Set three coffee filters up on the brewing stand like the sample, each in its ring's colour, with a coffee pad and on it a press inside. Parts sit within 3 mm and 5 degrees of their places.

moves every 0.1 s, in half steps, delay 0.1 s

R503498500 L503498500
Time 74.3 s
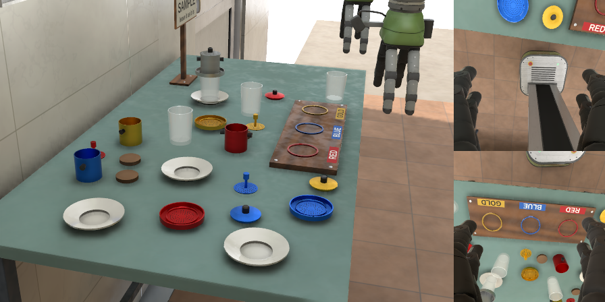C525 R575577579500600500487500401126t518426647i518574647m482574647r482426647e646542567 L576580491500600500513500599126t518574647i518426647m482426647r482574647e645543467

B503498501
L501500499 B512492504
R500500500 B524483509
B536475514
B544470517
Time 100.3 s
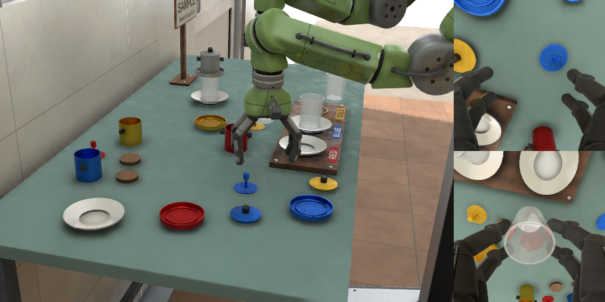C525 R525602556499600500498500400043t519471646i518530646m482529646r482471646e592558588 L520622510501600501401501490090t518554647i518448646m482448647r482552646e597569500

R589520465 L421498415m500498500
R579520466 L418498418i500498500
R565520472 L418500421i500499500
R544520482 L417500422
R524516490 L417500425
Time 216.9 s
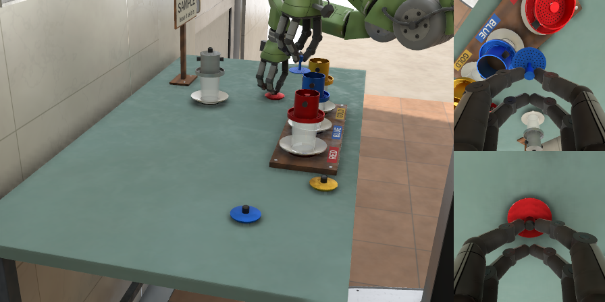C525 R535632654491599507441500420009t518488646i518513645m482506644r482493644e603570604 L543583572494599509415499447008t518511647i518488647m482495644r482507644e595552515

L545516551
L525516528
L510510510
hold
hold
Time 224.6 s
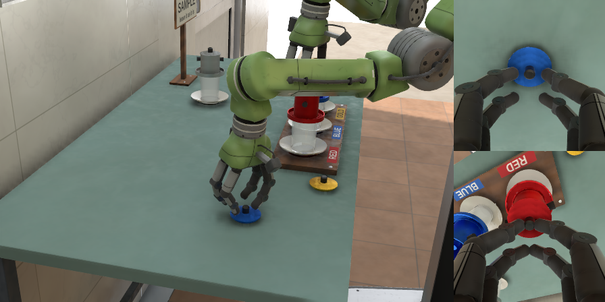C525 R543594549491599507441500419009t518488646i518513645m482506644r482493644e605559590 L509632482494599510415500447028t518522646i518479646m482479646r482521646e587564493

Lt500498500i500502500m500502500r500498500
Lt500492500i500508500m500508500r500492500
Lt500495500i500503500m500503500r500497500
Lt500496499i500507498m500507498r500493498
Lt500493497i500512496m500511496r500489496
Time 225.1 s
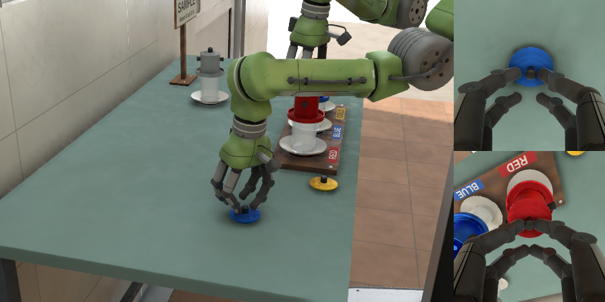C525 R543594550491599507441500419009t518488646i518513645m482506644r482493644e605559590 L509632482494599510415500447018t518516646i518483647m482483647r482517647e587564493

hold
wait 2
Lt500495499r500498500
Lm500502500
hold
Rt500505498i500494498m500498499r500502499 L501496501t500494498i500508497m500503499r500497499
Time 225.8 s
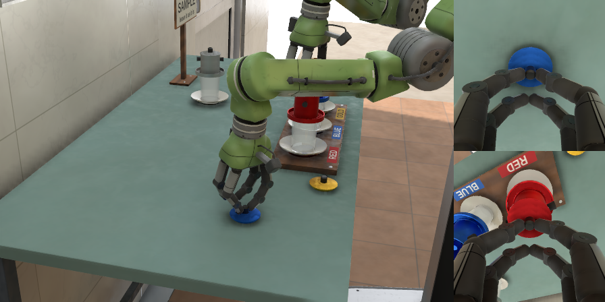C525 R543594550491599507441500419009t518488646i518513645m482506644r482493644e605559590 L508632482494599510415500447010t518514646i518488645m482493643r482507644e587564493

Rt500502500i500498500m500499500r500501500 L501490501
Rt500499500i500501500m500501500r500499500 L501478504
Rt500499500i500501500 L507460516
R503498500t500498500i500502500m500502500r500498500e501490501 L510442533e507498504
R501488501t500498500i500502500m500503500r500497500 L515432555
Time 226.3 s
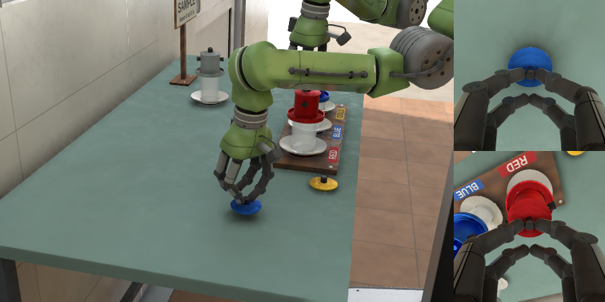C525 R543594550491599507441500419012t518486647i518515646m482507644r482492644e605559590 L509628483494599510415500447010t518513646i518488645m482493643r482507644e588564493

R500476506t500496500i500504500m500504500r500496500 L521426575
R494472520t500496500i500503500m500507501r500494501 L524428589
R487476538m500508502r500493502e500492503 L525432596e516478518
R474490565m500507502r500494502 L527438598
R462500586t500499500r500495502 L528440599
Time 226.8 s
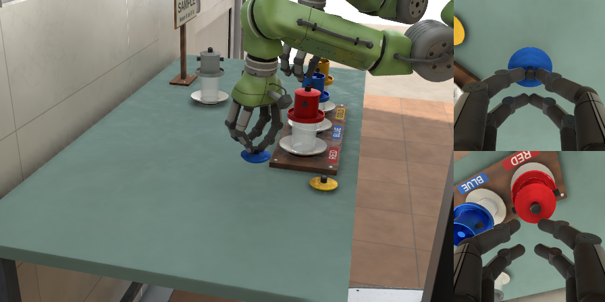C525 R541589555491599507441500419021t518482647i518519646m482515645r482485645e605556591 L514609504493599509415499447010t518513646i518488645m482493643r482507644e594561498

R456508600i500500501m500503501 L531442599
R453510603 L532442600
R453512606 L534444602
R456514606 L535448600
R457512607 L538450600
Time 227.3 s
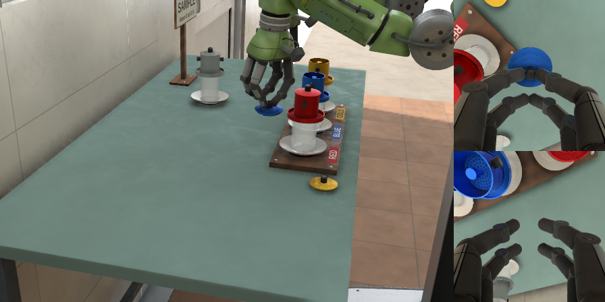C525 R529591580491599506441500419022t518481647i518519647m482519646r482481647e604558594 L522594529493599509415499447010t518513646i518488645m482493643r482507644e596557502

R463514607 L542454602
R471514610 L548462602
R480514613 L552470603
R493514615 L555480603
R507514615 L559488602
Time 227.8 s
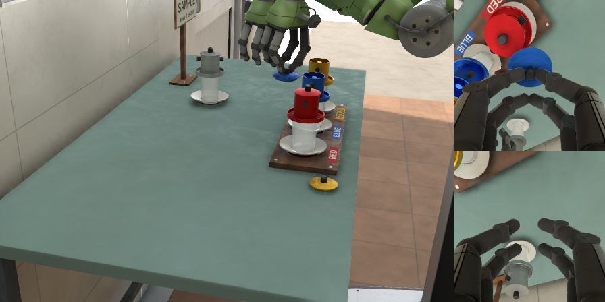C525 R521595606491599506441500419022t518481647i518519647m482519646r482481647e599559598 L532585552493599509415499447010t518513646i518488645m482493643r482507644e595554508

R520514613 L563500601501500499500
R529514609 L565508596
R535514598 L562514585
R538514584 L558520572
R531512559 L541522550
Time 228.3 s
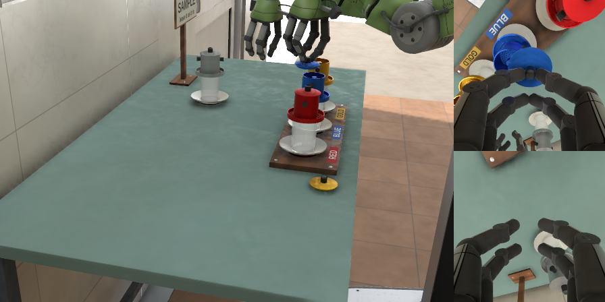C525 R526599634490599506441499419022t518481647i518519647m482519646r482481647e600560602 L547586578494599509415499447010t518513646i518488645m482493643r482507644e595555517

R523508534 L524520527
R510504513 L510512507
hold
hold
hold
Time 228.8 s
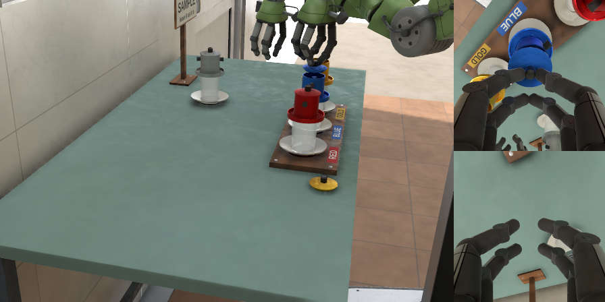C525 R530601643490599507441500419022t518481647i518519647m482519646r482481647e601561603 L553590585494599509415500447010t518513646i518488645m482493643r482507644e596557520

hold
hold
hold
R503498497 L501498496
hold
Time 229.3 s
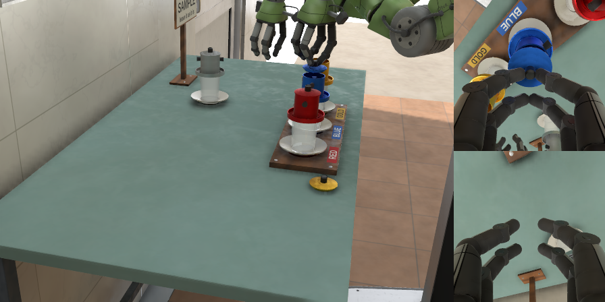C525 R530601643490599507441500419022t518481647i518519647m482519646r482481647e601561603 L553590585494599509415500447010t518513646i518488645m482493643r482507644e596557520

hold
hold
Re494510503 L503506497
L503512497
L503518497
L501516499
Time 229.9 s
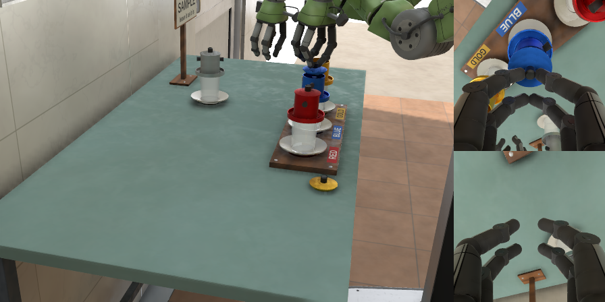C525 R530602643491599507441500419022t518481647i518519647m482519646r482481647e601563603 L553591585494599509415500447010t518513646i518488645m482493643r482507644e596559519

L501514499
L501510499
hold
hold
hold
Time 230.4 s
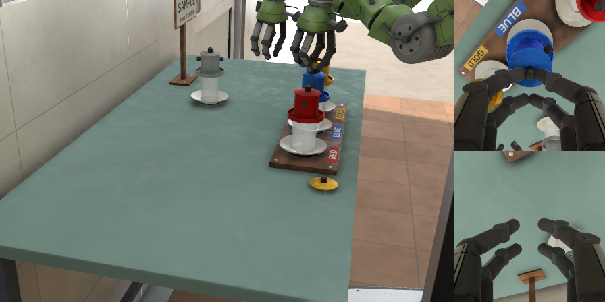C525 R530601643490599507441500419022t518481647i518519647m482519646r482481647e601562603 L553594585494599509415500447010t518513646i518488645m482493643r482507644e596561519

Lt500497499i500504499m500502500r500498500
Lt500499500i500501500m500501500r500499500
Lt500501500i500499500m500499500r500501500
Lt500502500i500498500m500498500r500502500
Lt500503500i500498500m500497500r500503500
Lt500503500i500497500m500497500r500503500
Lt500502500
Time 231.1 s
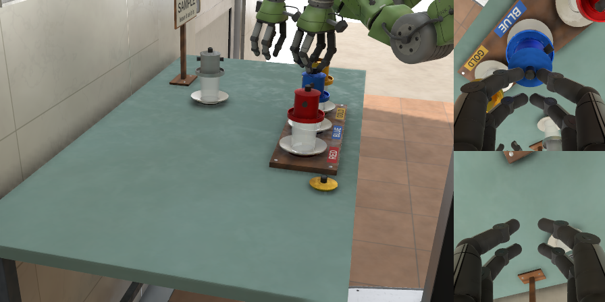C525 R530601643490599507441500419022t518481647i518519647m482519646r482481647e601562603 L553594585494599509415500447016t518517646i518485645m482490644r482509644e596561519

Lt500500499
Lt500501500m500495501r500505501
Li500499501m500494502r500507502
L501492496i500498501m500494502r500507502
L501480496t500501501m500495502
L506470486500498500500r500503501
L514468469500492500500
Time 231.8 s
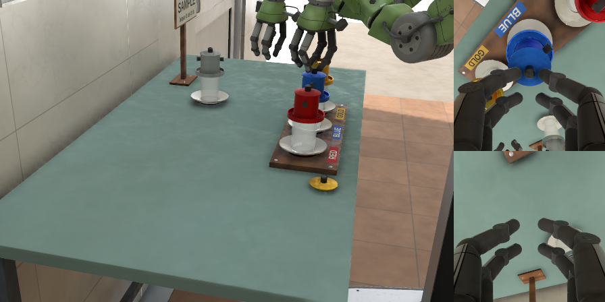C525 R530601643490599507441500419022t518481647i518519647m482519646r482481647e601562603 L553593584494599510415500447021t518519646i518482646m482483646r482517646e596560519

L523474441500486500500t500503500i500497500m500496500r500504500
L531484412500480500500m500497500r500503500
L531492393499476499500
L529498384499474499500
L520504381497472500500
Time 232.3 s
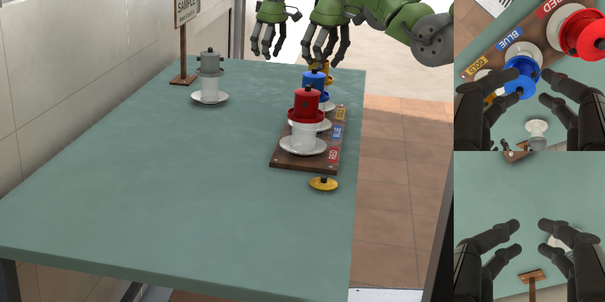C525 R530601643490599507441500419022t518481647i518519647m482519646r482481647e601562603 L558587568493599509423501436027t518522647i518479646m482479647r482521646e604559507

L510510380497470500500
L497520381497472500500
L488532385499472499500
L480548392497474500500
L475562401497476500500
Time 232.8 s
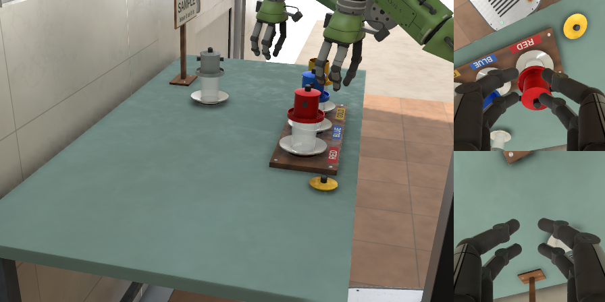C525 R530601643490599507441500419022t518481647i518519647m482519646r482481647e601562604 L559591538491599508441501419027t518522647i518479646m482479647r482521646e620561491

L469574409497478500500
L468582419499480501500
L469588432499484501500
L475588446499486501500
L483576463499490501500
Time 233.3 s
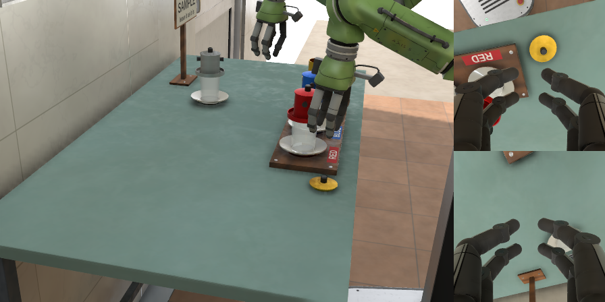C525 R530601643490599507441500419022t518481647i518519647m482519646r482481647e601562604 L552609517491599506456501410027t518522647i518479646m482479647r482521646e629568493

L493556479
L497532492
hold
L501502499
hold
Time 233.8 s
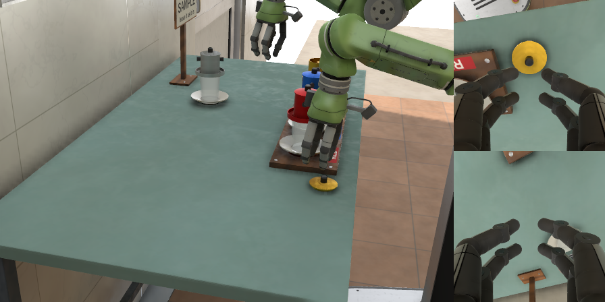C525 R530601643490599507441500419022t518481647i518519647m482519646r482481647e601562604 L549622512490599505460501408027t518522647i518479646m482479647r482521646e630570494

hold
L501508501499498501500
L501518501
L501528501
L500534500
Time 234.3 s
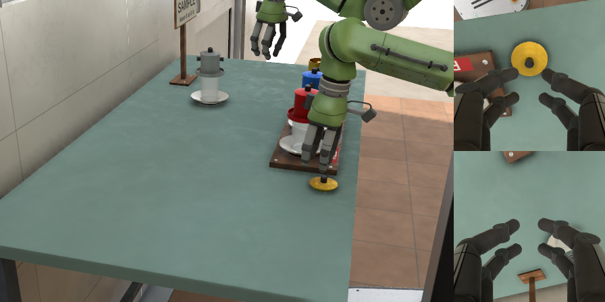C525 R530601643490599507441500419022t518481647i518519647m482519646r482481647e601562604 L549624512490599504461500408027t518522647i518479646m482479647r482521646e631570494

L501534499
L503530500
L501520499
L501512499
hold
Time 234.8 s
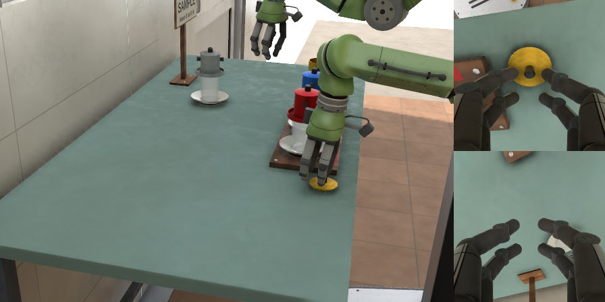C525 R530601643490599507441500419022t518481647i518519647m482519646r482481647e601562604 L549632512490599504461500408027t518522647i518479646m482479647r482521646e631570494

hold
Lt500497500i500502500m500503500r500498500
Lt500491500i500508500m500508500r500492500
R501498499 Lt500498500i500501500m500502500r500498500
Lt500495498i500508498m500507498r500493498
Lt500492497i500512496m500511496r500489496
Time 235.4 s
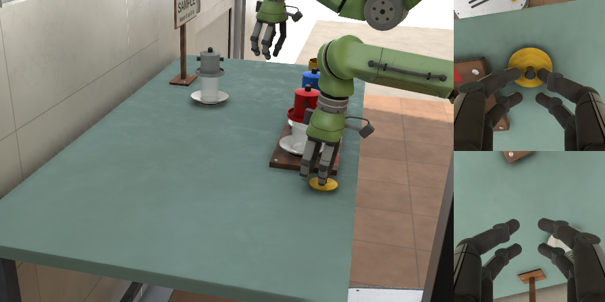C525 R530601643490599507441500419022t518481647i518519647m482519646r482481647e601562604 L549632512490599504461500408019t518517647i518482646m482483647r482517646e631570494

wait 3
Lt500497499i500505499m500499501r500501501
Lt500499500i500502500m500497502r500503502
hold
R506500506 L500496500
R513502516 L500488500t500497499i500504499m500501500r500499500
